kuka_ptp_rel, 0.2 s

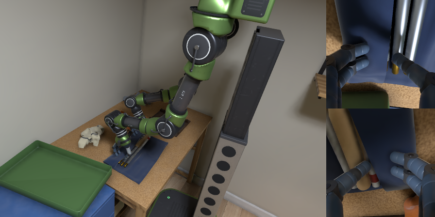R joints -22 13 60 19 -108 30, 416 -48 39, 1 0 -100, 99 -13 1, 28, tips 0 -23 145, 12 22 146, -12 22 146. L joints -10 6 70 1 -112 2, 414 160 39, 5 -1 -100, -99 14 -5, 33, tips 0 26 145, 12 -25 146, -12 -24 147. Torso joints 816. Base. Camera -36 956 939, 25 -81 -52, -92 -37 13

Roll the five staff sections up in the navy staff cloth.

R: GRIP(28.0)
L: GRIP(33.4)
